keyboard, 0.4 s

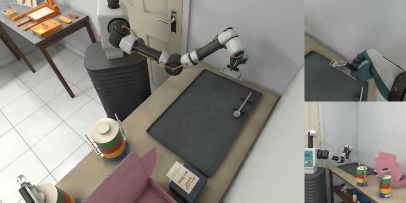R 396 731 815, 0 100 0, 66 0 75, 13, tips 15 32 124, 24 60 125, 6 60 125, -10 41 57, -22 41 51. Base. Camera 1649, -7 77 63, 100 9 0

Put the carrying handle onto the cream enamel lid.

> d2 r57 s66 e12 x13 ring 0 2 -1
